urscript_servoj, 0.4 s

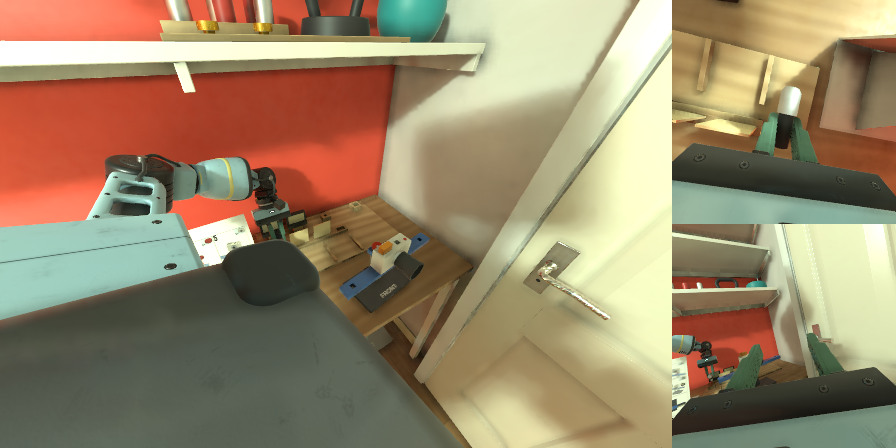R joints 86 70 -121 129 77 57 155, 386 -176 262, 63 69 36, 74 -67 -1, 62. L joints 87 89 -96 73 -62 77 57, 315 622 99, -5 -37 -93, -99 15 -1, 19. Torso joints 483. Base. Head 51 39. Camera 111 67 617, 49 61 -63, 78 -63 0
servoj([1.5034, 1.2154, -2.1099, 2.2429, 1.3456, 0.9974, 2.7107]) # right
rq_move(111) # right
servoj([1.5269, 1.5551, -1.6816, 1.2720, -1.0881, 1.3441, 0.9944]) # left
rq_move(211) # left
set_torso([0.483])
set_base([0.000, 0.000, 0.0000])
set_head([0.8891, 0.6757])

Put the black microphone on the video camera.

servoj([1.6111, 1.5236, -1.5513, 1.4770, -1.1659, 1.4245, 1.3379]) # left
rq_move(255) # left
set_base([0.000, 0.000, 0.0006])
